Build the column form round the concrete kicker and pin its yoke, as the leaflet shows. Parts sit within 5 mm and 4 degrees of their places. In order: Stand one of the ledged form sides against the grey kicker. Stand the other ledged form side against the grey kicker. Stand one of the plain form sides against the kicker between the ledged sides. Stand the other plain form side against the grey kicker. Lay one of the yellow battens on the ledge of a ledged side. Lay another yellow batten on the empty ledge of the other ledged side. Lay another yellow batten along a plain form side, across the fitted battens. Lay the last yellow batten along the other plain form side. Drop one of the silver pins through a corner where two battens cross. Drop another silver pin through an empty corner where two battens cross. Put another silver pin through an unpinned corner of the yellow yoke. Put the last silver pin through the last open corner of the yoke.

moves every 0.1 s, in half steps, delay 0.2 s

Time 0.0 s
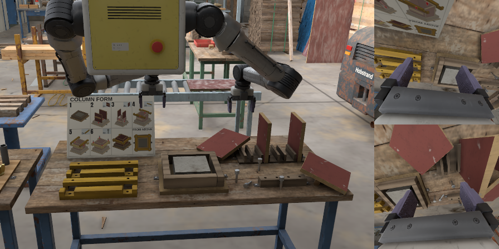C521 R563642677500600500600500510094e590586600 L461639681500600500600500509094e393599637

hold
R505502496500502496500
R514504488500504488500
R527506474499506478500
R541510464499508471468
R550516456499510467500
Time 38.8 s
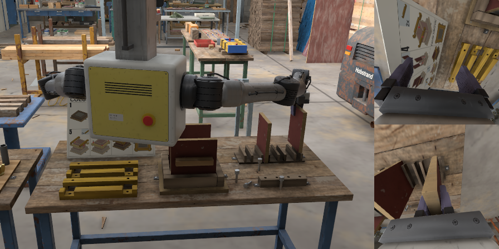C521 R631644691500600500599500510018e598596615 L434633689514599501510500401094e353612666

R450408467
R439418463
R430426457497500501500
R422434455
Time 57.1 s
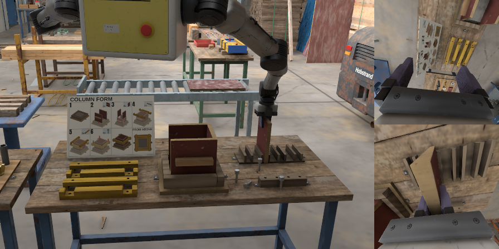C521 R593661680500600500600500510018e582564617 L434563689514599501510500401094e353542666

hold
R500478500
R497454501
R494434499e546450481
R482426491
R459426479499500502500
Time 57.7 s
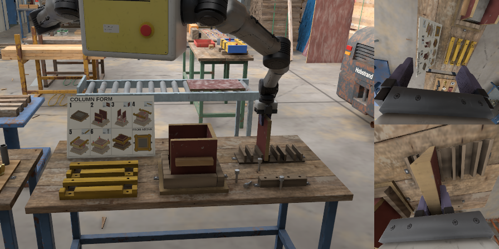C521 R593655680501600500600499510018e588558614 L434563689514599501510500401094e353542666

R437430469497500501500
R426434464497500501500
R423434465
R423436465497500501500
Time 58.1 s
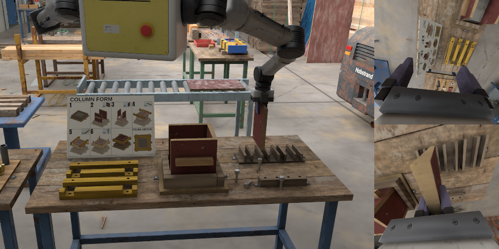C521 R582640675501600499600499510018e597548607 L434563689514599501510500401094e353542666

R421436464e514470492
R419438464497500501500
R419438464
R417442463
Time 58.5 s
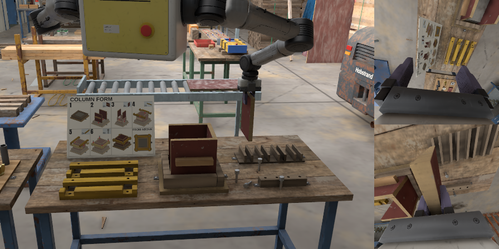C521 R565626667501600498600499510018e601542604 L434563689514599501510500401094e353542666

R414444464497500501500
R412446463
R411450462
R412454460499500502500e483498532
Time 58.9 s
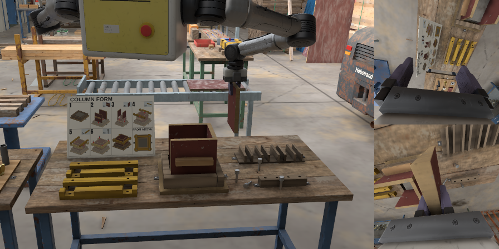C521 R547614659501600496600499510018e600540606 L434563689514599501510500401094e353542666

R409458461e478500540
R407464460497500501500e468508548
R405472456e462518552
R403478455e454520556
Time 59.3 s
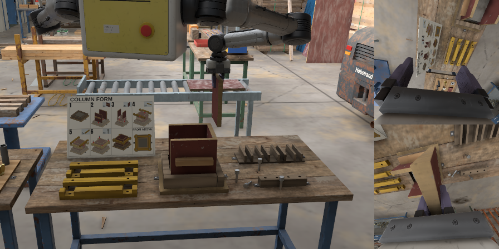C521 R528604650501600495600500509018e596540614 L434563689514599501510500401094e353542666

R404486453499500502500e445524560
R404494453
R407502453497500501500
R410510455
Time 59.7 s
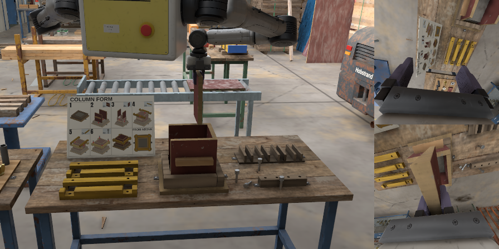C521 R507600640501600494600500509018e584546627 L434563689514599501510500401094e353542666

R416518458
R437522469
R463522480
R486512492
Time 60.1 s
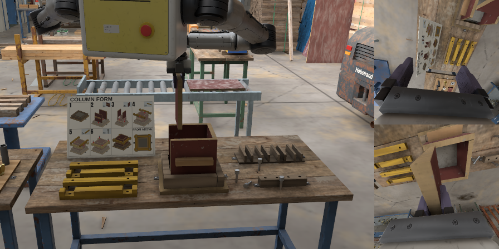C521 R488603630501600493600500509018e568556636 L434563689514599501510500401094e353542666

R497502498
hold
hold
R502506501
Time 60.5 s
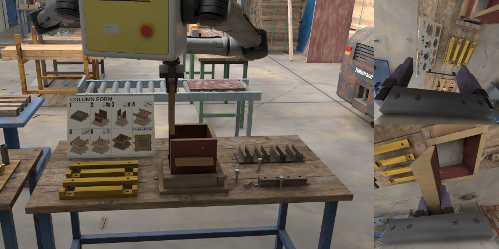C521 R485606629500600493600500509018e566558636 L434563689514599501510500401094e353542666

R502512501
R501514498498500499500
R500512500
R500508504
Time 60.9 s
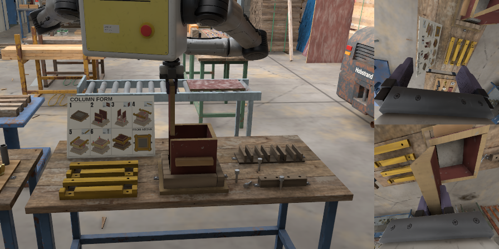C521 R485608629500600493600500509018e566559635 L434563689514599501510500401094e353542666

R500506507
R501506503502498501500
R500508496506500501500
R502512489507500500500
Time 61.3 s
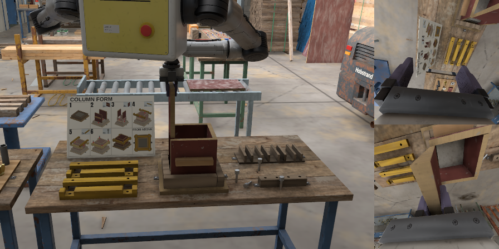C521 R485610629501600493600500509018e567560635 L434563689514599501510500401094e353542666

R500516488506500501500
R500510493
hold
hold
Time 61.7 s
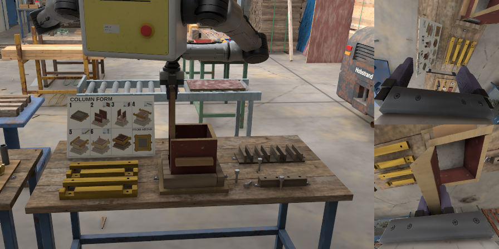C521 R485613627500600498600501510018e567562633 L434563689514599501510500401094e353542666

hold
R501520498503500499500e498504499
R501544498
R500568496
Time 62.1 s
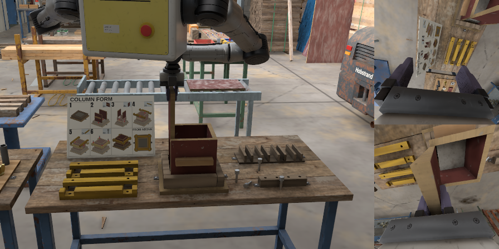C521 R485614627500600498600501510018e567563633 L434563689514599501510500401094e353542666

R499582497501500498500
R499590497
R500586500e489532479
R501570498e492522486
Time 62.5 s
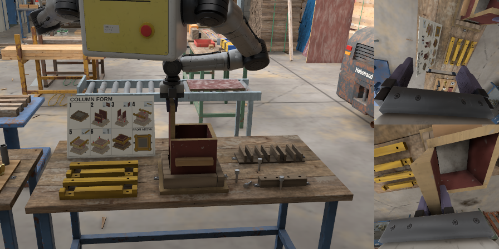C521 R485630627501600499600500510018e565570628 L434563689514599501510500401094e353542666

R500550500e492516490
R500532500e495512492
R500522500e498508496
R502516501
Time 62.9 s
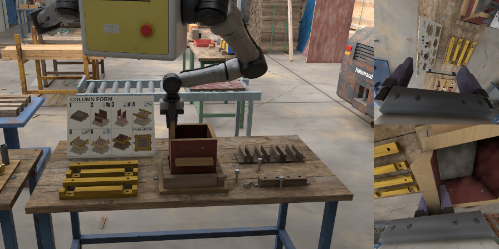C521 R485644627501600499600500510018e563575625 L434563689514599501510500401094e353542666

R500514500
R500508500
R500502500500500500500
hold
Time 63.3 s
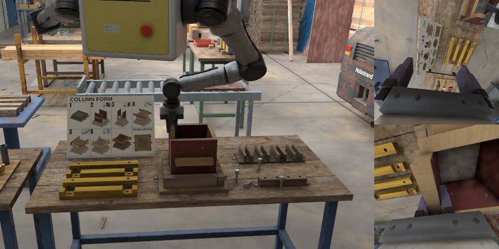C521 R485648627500600499600500510018e563576625 L434563689514599501510500401094e353542666

hold
hold
R500514500
R500530500
R501540498
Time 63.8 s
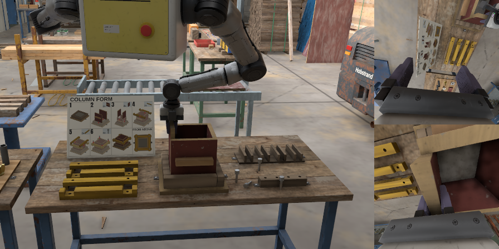C521 R485650627500600500600500510018e562577624 L434563689514599501510500401094e353542666

R500540500
R500530500
R500518500
hold
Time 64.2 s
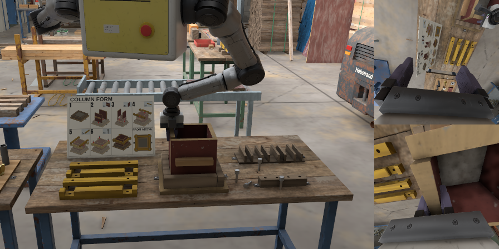C521 R485658626500600499600500510018e560580622 L434563689514599501510500401094e353542666

R500500500
hold
hold
R500502500500500500522
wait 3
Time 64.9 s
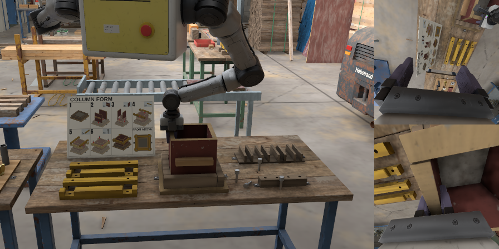C521 R485659626500600500600500510018e560581622 L434563689514599501510500401094e353542666

hold
hold
hold
hold
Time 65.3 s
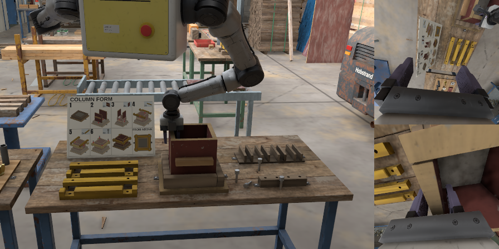C521 R485660626500600500600500510040e560581622 L434563689514599501510500401094e353542666

hold
hold
hold
hold
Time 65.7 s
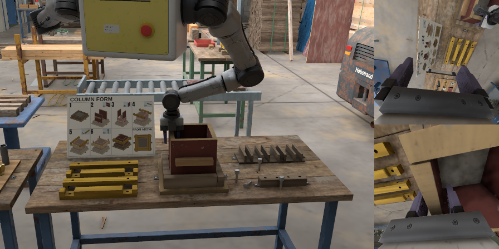C521 R485660626500600500600500510040e560581622 L434563689514599501510500401094e353542666

hold
hold
hold
hold
hold
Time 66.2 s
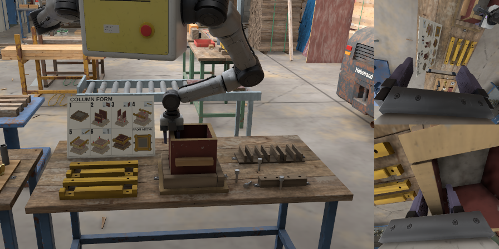C521 R485660626500600500600500510040e560581622 L434563689514599501510500401094e353542666

hold
hold
hold
R500478500e505488510 L492518490
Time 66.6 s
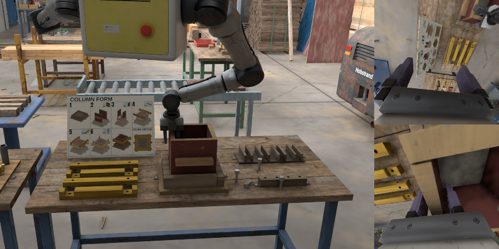C521 R485660626500600500600500510040e560581622 L434563689514599501510500401094e353542666

R500456500e512478514 L483540478
R502442501500496500500e516474517 L474562466
R503438502500492500500e517470518 L468578457
R507446504500482500500 L461588453
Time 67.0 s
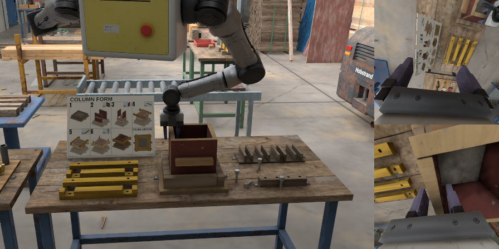C521 R486652626500600500599500511040e562577624 L431571685514599501510500401094e349545662

R513458506500470500500 L461588453500500500460
R517466506501466503500 L462590451500500500460
R521466508501464503500 L462590451500500500460
R521466508500464500500 L461590448
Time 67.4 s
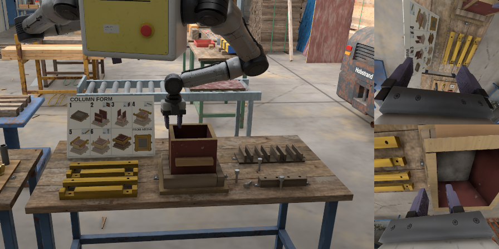C521 R488641628499600500596501530040e566570628 L423590675514599502510500401094e338550650

R520464510500464500500 L462588451500500500460
R523464509502464501500e519450519 L462588451
R527464509502464501500 L462588451
R528460512500464500500 L461588453
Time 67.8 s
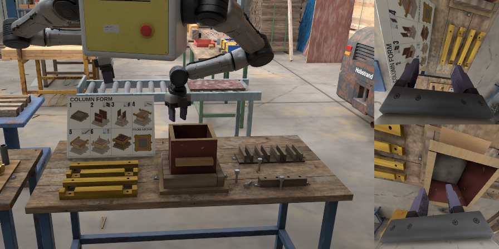C521 R493634629498600501584501555040e571560632 L414610664514599501510500401062e331553639

R528458512500464500500 L462588451
R528458515502464501500 L461588453
R533458515502466501500 L462588451
R536456515500466500500 L460590450
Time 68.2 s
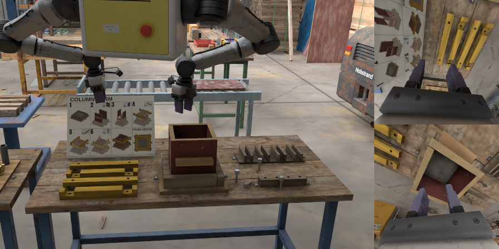C521 R499625632498600501566501575040e576549633 L406629654514599501510500401049e327554630

R537454516499464502500 L462588451
R539452517499464502500 L461588453
R541450518502464501500 L462588451
R541448518502464501500e530434481 L462588451
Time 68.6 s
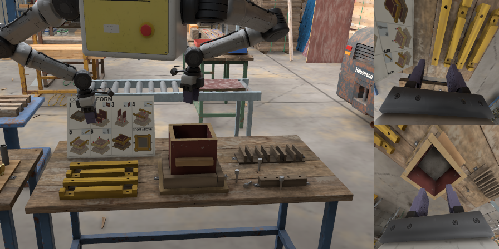C521 R507614636496600500543501590040e584535631 L397649643514599501510500401049e325558623

R544448520500464500500e530430478 L462588451
R546450521500464500500 L462588451499502502500
R544450520502464501500 L462588451
R543452517502466501500 L464586452e517536480
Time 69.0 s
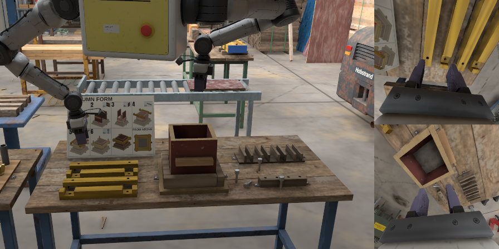C521 R517603640496600500517501598040e591521626 L389668632514599501510499400049e327564618

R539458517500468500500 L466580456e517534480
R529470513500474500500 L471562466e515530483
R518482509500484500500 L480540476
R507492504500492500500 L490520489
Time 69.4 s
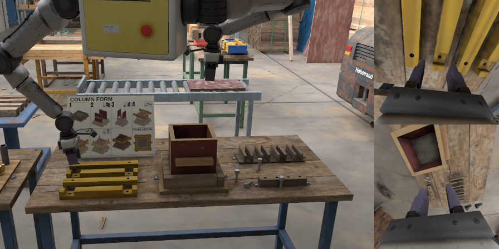C521 R525594643495600500494500600040e596512618 L382686623514599501509499400049e330572613

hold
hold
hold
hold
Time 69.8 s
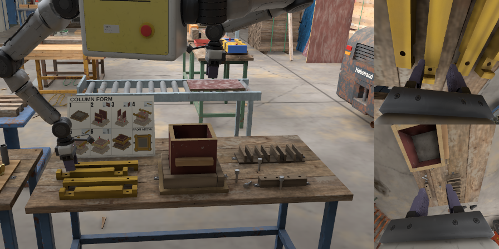C521 R526593644495600499490500600040e597511617 L380688621514599501510499400049e331573612

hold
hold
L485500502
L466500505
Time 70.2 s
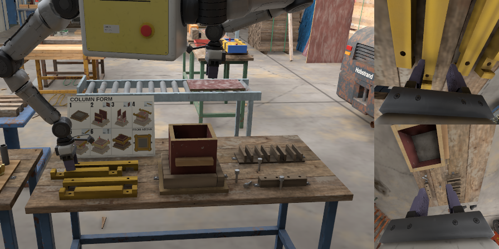C521 R526593644495600499490500600040e597511617 L380688621514599501510499400049e331573612

L445500509
R500500500 L440500510
L451500508
L465498504
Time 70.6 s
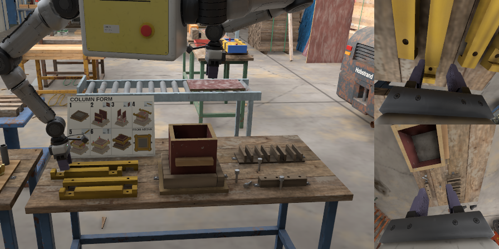C521 R526593644495600499490500600040e597511617 L370688623514599501510499400049e329569613

L483500501
L495500501
hold
hold
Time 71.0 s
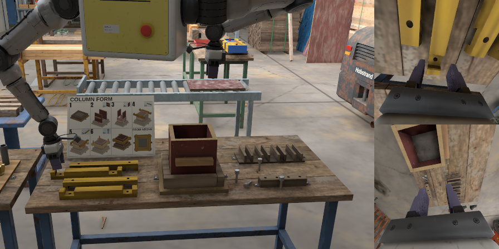C521 R526593644495600499490500600040e597511617 L366688624514599501510499400049e327568614

L487500502
L477500503
hold
hold
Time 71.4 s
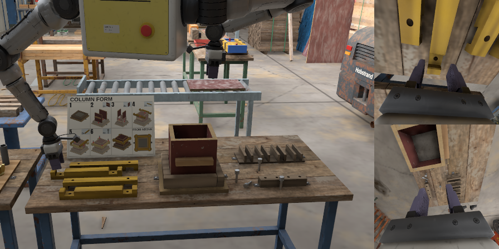C521 R526593644495600499490500600040e597511617 L363688624514599501509499400049e327567614

L502500501
L500500500
L498502499
L500516500
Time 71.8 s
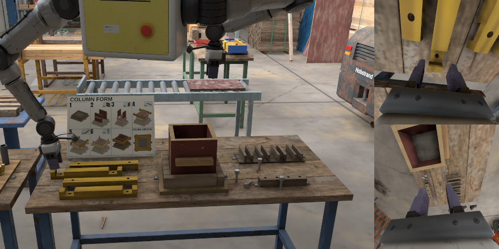C521 R526593644495600500490500600040e597511617 L363688624514599501510499400049e327567614

L502530501
L502542501
L501548498
L501544498502498501500
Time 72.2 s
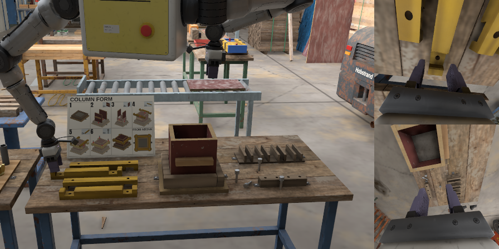C521 R526593644495600499490500600040e597511617 L363694624514599501509499400049e330571615

L500532500
L498516499500500500500
L499504502
hold
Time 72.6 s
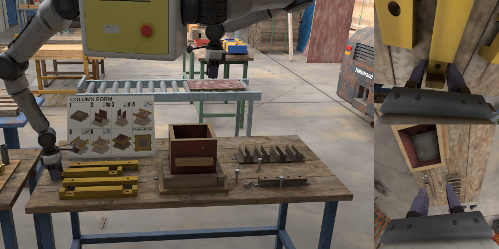C521 R526593644495600499490500600040e597511617 L363701624514599501510500401049e335577615

L500500500500500500460
L500500500500500500460
L500500500500500500460
hold
L500500500500500500460
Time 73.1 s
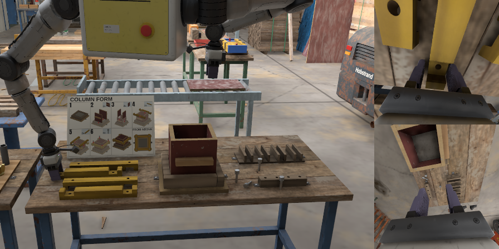C521 R526593644495600499490500600040e597511617 L363701624514599501510500401048e335577615

L500500500500500500465
hold
hold
L501478498
L507452497
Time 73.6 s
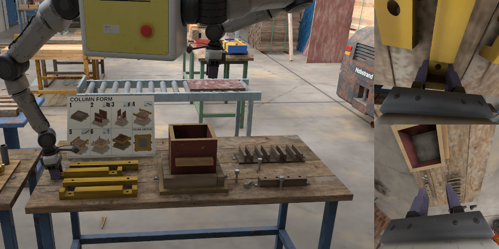C521 R526593644495600499490500600040e597511617 L363701624514599501510500401035e335577615

L515426490
L528408484
L541402478
L550404476
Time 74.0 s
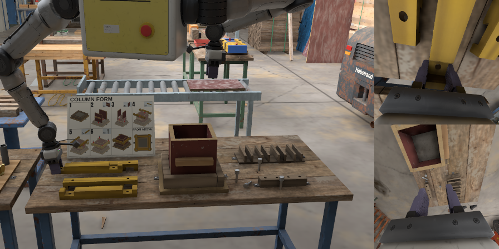C521 R526593644495600499490500600040e597511617 L365689623513599501510500401035e326567612

L557410476
L564414476
L571420475
L577424474
